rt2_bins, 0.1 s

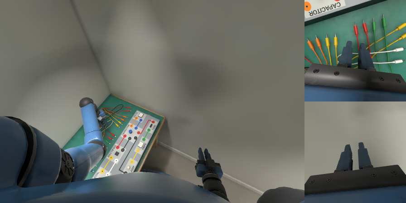R 284 -216 281, 87 0 -49, 0 100 0, 18. L 408 402 99, -19 -32 -93, -73 68 -8, 19. Base. Camera 101 11 926, 57 9 -82, 16 -99 0

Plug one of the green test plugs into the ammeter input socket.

0 128 128 128 128 128 128 205 115 132 122 122 135 139 204 128 128 128
